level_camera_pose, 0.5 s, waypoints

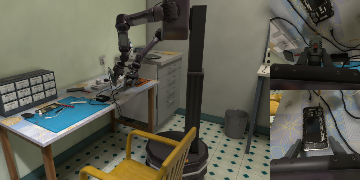R -71 586 1811, -36 70 -61, -86 0 51, 76. L -184 499 1672, -46 89 0, 40 20 -89, 34. Base. Camera 603, -1 33 94, 100 2 0
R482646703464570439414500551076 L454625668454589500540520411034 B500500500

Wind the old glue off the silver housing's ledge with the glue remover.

R482646703464570439414500551069 L455625667454589499540520410000 B499500500
